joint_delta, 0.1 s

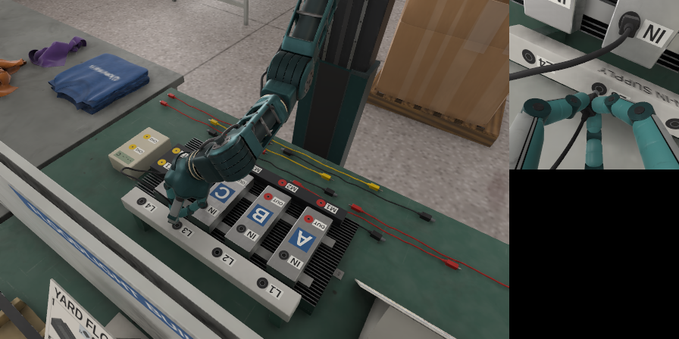R joints -8 42 52 -53 -94 -68, 643 -43 171, 29 -22 -93, 20 96 -17, 7, tips 0 -15 152, 5 3 150, -13 7 152. Torso joints 811. Base. Camera 890 317 769, -56 -37 -74, -57 82 3

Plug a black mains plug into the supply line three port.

R500500501500500499501t499523486i486493491m527478477 B500500500
